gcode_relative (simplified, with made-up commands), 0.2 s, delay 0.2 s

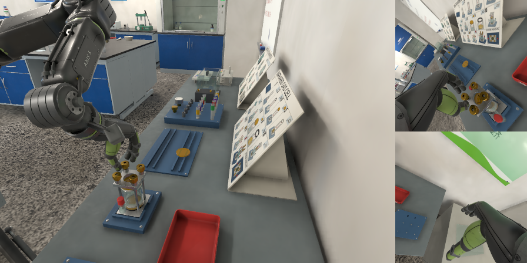R 502 -149 423, 0 0 -100, 100 0 0, 96, tips 15 -12 123, 21 106 124, 4 106 125, -13 107 122, -28 104 102. L 436 271 141, -11 9 -99, -4 -100 -9, 24, tips 15 -27 125, 24 -66 125, 6 -67 125, -10 -40 63, -22 -40 57. Base. Camera 787 -55 467, -38 79 -48, 90 44 1

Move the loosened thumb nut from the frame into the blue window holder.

T2 G91 G1 X-0.2 Y-0.4 Z0.1 A-0.4 B-0.2 C-24.1 S24.1
T2 M100 (ring) 0.0 -0.5 1.2
